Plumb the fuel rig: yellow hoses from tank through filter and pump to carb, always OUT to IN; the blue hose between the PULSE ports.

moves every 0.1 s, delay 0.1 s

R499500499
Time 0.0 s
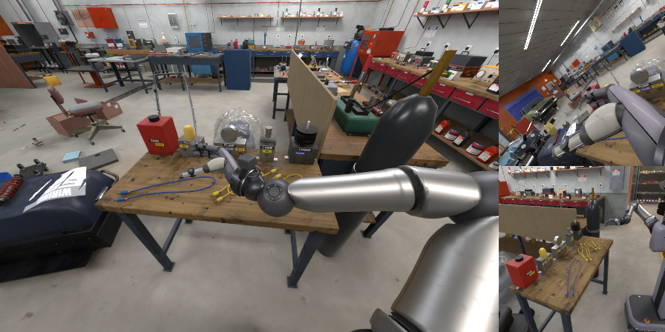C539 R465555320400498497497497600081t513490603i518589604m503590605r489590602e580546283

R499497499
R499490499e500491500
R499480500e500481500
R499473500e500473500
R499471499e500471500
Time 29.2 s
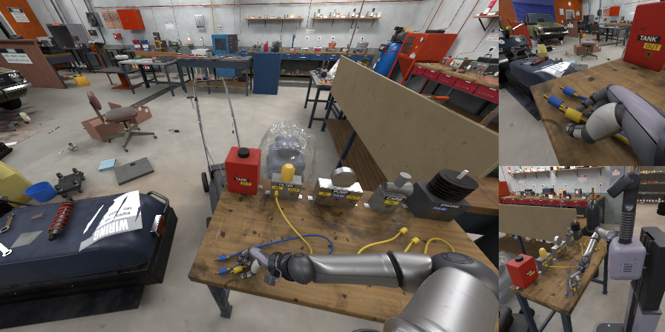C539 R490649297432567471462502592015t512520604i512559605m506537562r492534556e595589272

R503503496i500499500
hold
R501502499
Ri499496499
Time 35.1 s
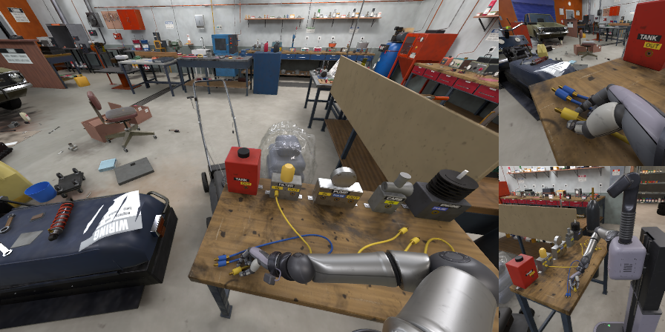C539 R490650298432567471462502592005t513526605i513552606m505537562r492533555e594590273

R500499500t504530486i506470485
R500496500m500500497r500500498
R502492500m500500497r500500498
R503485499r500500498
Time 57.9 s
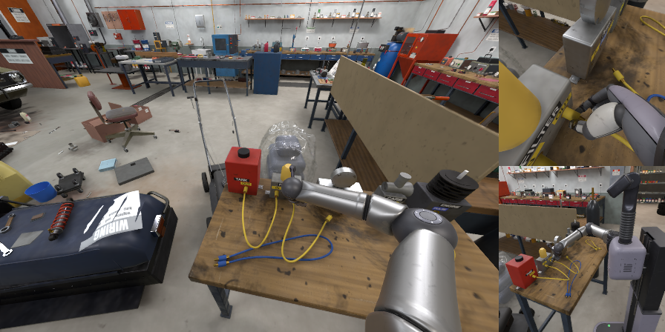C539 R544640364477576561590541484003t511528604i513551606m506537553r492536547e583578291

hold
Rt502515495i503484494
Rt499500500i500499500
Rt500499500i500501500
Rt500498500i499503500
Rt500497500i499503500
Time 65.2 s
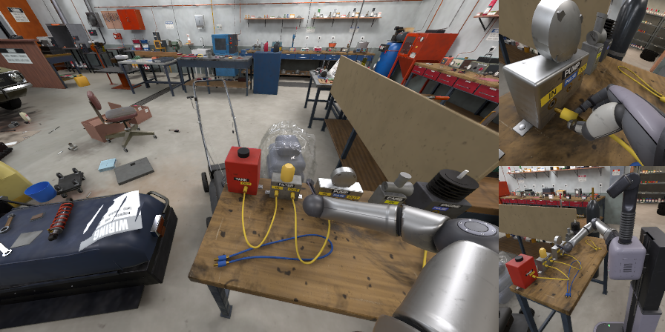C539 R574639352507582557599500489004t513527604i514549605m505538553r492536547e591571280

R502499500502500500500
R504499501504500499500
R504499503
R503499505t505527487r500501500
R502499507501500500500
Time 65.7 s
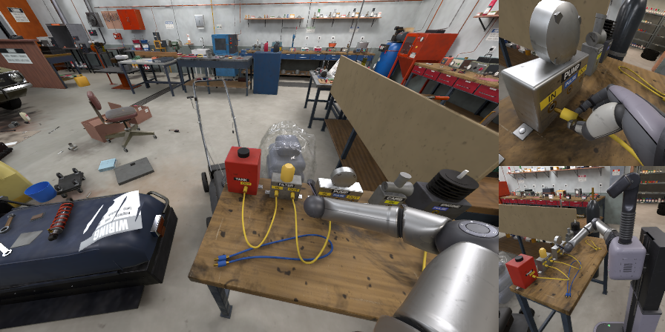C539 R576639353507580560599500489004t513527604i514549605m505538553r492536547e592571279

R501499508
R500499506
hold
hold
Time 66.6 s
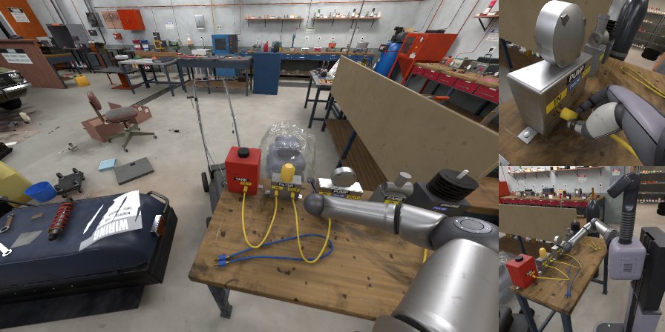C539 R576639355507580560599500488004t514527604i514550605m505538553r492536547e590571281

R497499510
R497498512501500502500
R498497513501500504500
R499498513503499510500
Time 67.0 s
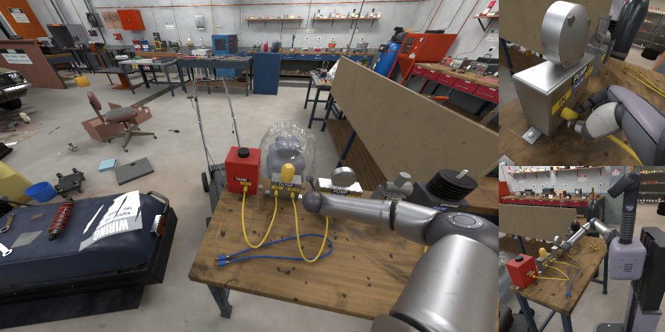C539 R575639358506580560599501488004t514527604i513550605m505538553r492536547e589570283

R499498513504499515500t503526488
R499499511505499520500
R499499511505499522500
R499499511505499524500
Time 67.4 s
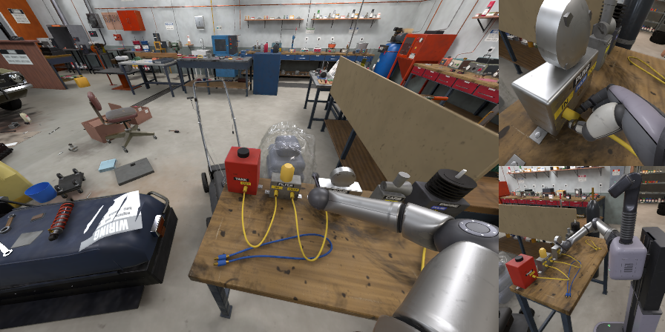C539 R575639360494578562598517488004t511528603i513551605m505538553r492536547e591571281

R500500509505499523500
R500501504504499517500
R500502499
R500502498
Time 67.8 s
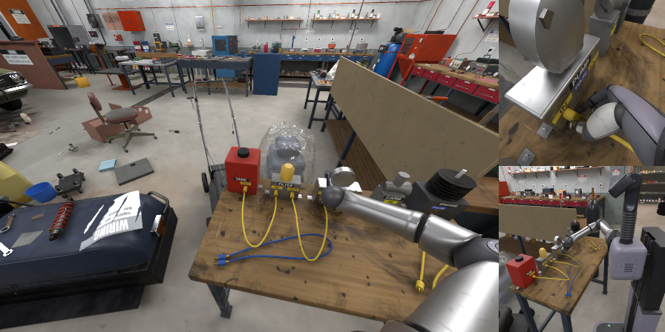C539 R576639360478573565592538489004t511528603i513551605m505538553r492536547e596574273

R499501499501499502500t504526488
hold
hold
hold
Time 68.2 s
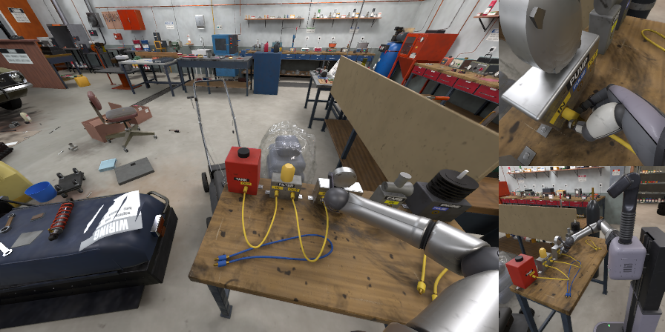C539 R576640358476571566591540490004t512527604i514550605m505538553r492536547e598576269

Rt502520492i503479491
Rt501507498i501493498
Rt500499500i500501500
Rt500498500i499502500
Rt500497500i500503500
Rt500497500i500504500
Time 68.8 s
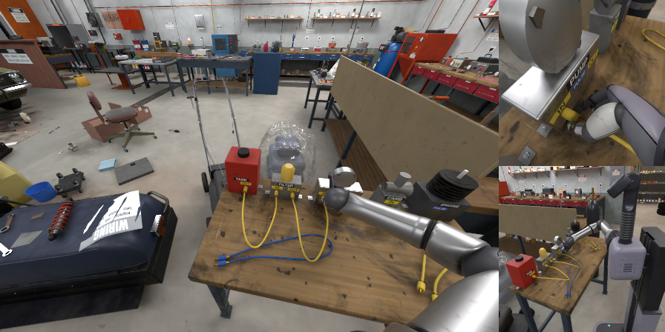C539 R576640358475571566591541490008t512525604i514553605m505538553r492536547e598575269

Rt500496500i499505500m500499504r500498504
Rm500500505r500499504
R499499499i499502500m500500505r500499504
R500497497m500500505r500499504
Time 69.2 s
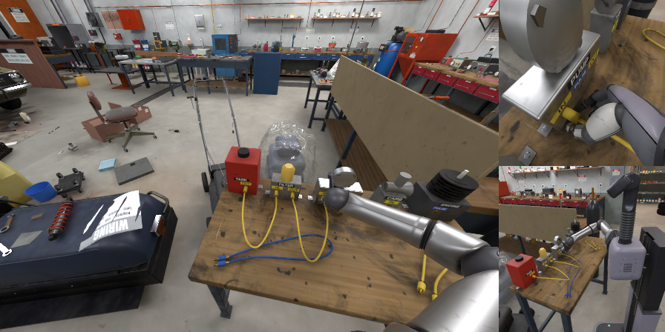C539 R576640358475571566591541490014t512521604i513558605m505537558r492535551e598575269

R501494495t501499501m500500502r500499504
R501487489m500500502r500499503
R500480484m500500502
R491475478501496499500
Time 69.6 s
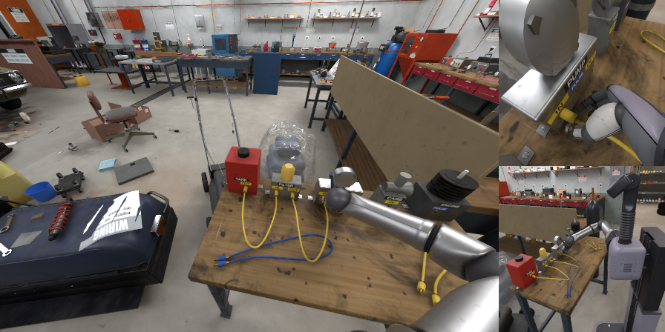C539 R576637355475571566591540490015t513520605i513558605m506537561r492534555e599577265

R482473474501491498500
R472474473501484497500m500500501
R467477474501479496500
R464479475502476496500
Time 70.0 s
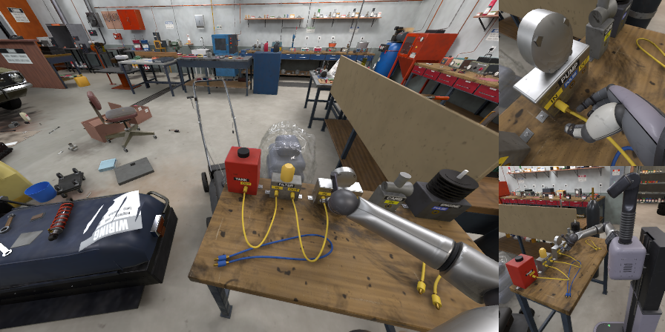C539 R569629348468571563592538503015t513520605i513558605m506537562r492534555e602582257

R463481476502476496500
R465481478502477496500e503508482
R469484481502480497500
R478489487501486498500
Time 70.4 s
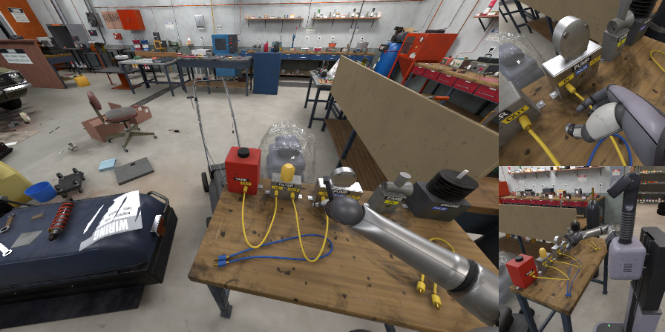C539 R558623340457572555590534527015t513520605i513558605m506537562r492534555e603586251

R487494493
hold
R498499499500499500500
hold
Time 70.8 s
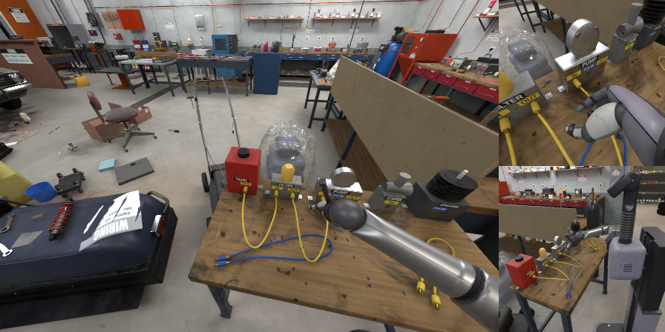C539 R555622338454572552588533533015t513520605i513558605m506537562r492534555e603586250

hold
B499497497
B495489488
B489476474
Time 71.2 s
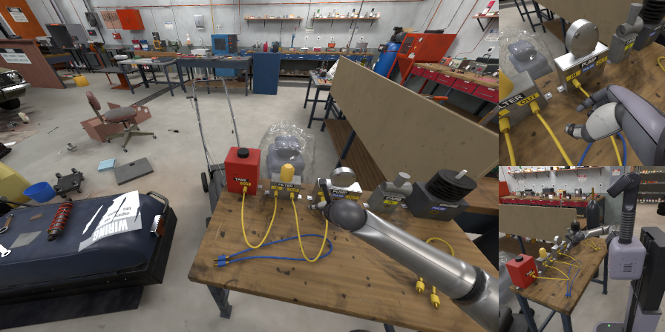C539 R556622338454572552588533534015t513520605i513558605m506537562r492534555e604586250

B483464461
B478454450
B474447442
B472443437
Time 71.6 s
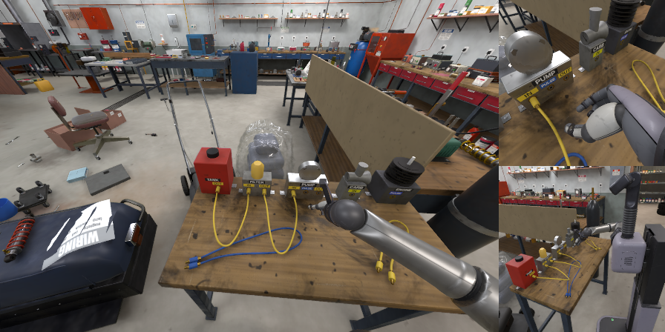C539 R555622338454572552588533533015t513520605i513558605m506537562r492534555e599586252

B471442436
B472444439
B475449444
B479457452
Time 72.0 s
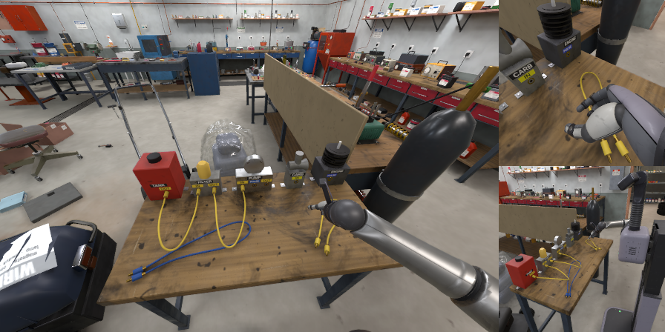C539 R555622338453572552588533534015t513520605i513558605m506537562r492534555e598586253

B484467463
B490479476
B496491489
hold
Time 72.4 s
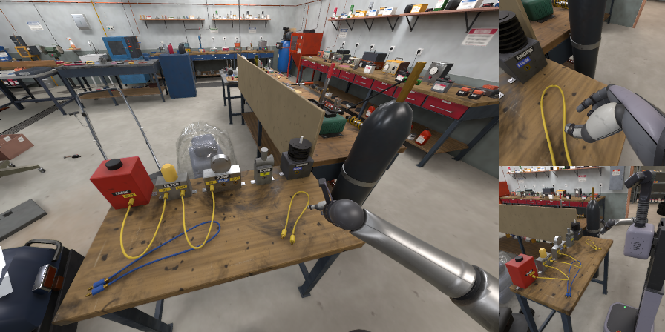C539 R554622338453571552588533534015t513520605i513558605m506537562r492534555e601586251

hold
hold
hold
hold
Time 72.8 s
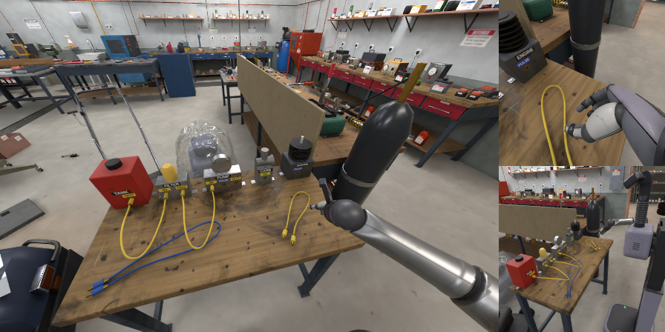C539 R555622338454572552588533534015t513520605i513558605m506537562r492534555e603586250

hold
hold
hold
R499500501
R498500505502498500500
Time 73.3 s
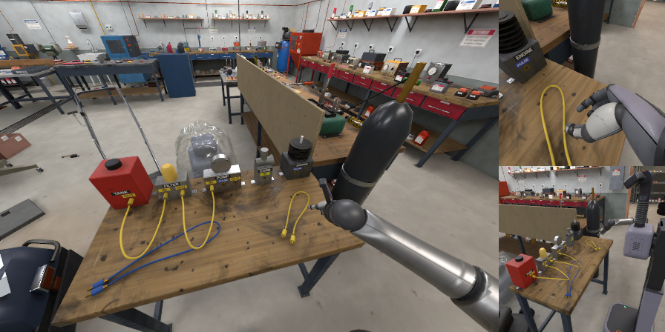C539 R555622338454572552588533534015t513520605i513558605m506537562r492534555e603586250

R496500511503496500500
R493500517505493501500
R491499524507491501500
R488499529510488501500
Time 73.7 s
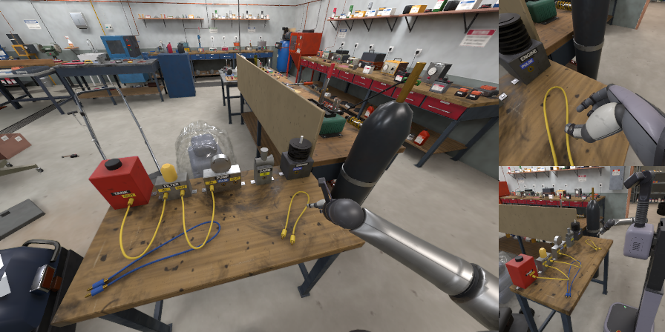C539 R554622342451570552586532539015t513520605i513558605m506537562r492534555e603585252

R485499534512485500500
R483499537513481499500
R480500538515478499500
R478500538516475498500
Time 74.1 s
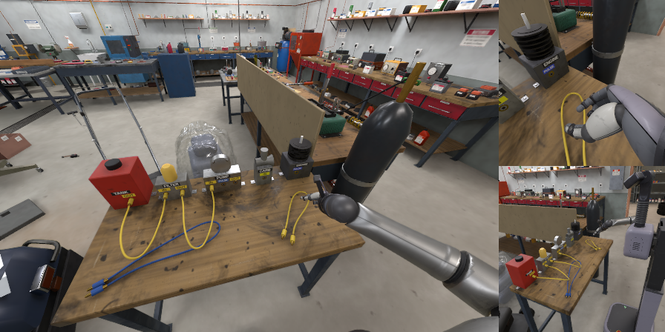C539 R549622353442563551578526556015t513520605i513558605m506537562r492534555e602581258

R474501536517472497500
R472502532517468496500
R470503527517465495500
R469505520517462495500
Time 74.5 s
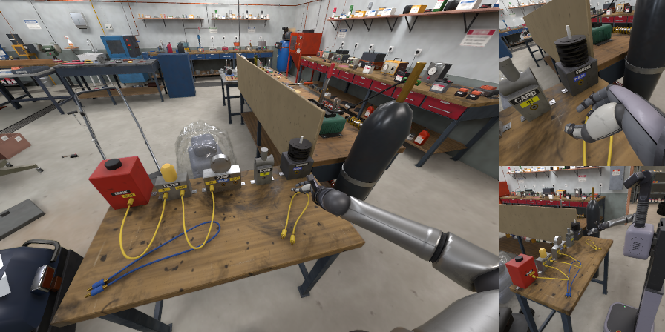C539 R541622364429557542557512581015t513520605i513558605m506537562r492534555e599576267

R469506512516460494500
R470509503514458493500
R473510494513456492500e480486531
R477512486511455492500e478488531
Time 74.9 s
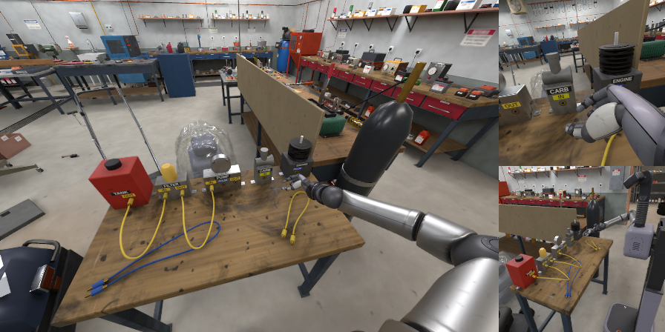C539 R531625367420557518517493598015t513520605i513558605m506537562r492534555e593571277

R482514478508455492500
R488514473504455492500
R494513469502456492500
R499510467500457492500
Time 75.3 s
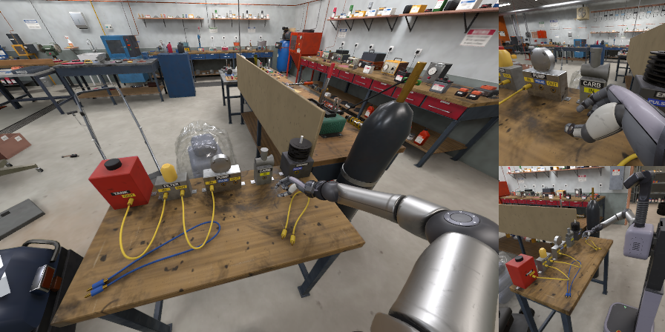C539 R526629360425564484468485594015t513520605i513558605m506537562r492534555e586568286

R505508466498460492500e476493523
R509504468496463493500e476493521
R512502470495467494500e477494519
R513499474494471494500
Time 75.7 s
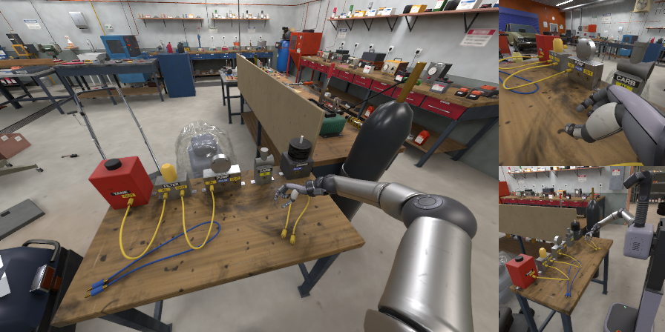C539 R528632350441569457434490574015t513520605i513558605m506537562r492534555e581567291

R513497477494475495500
R512495482495479495500
R510495486495484496500
R507496490497489497500
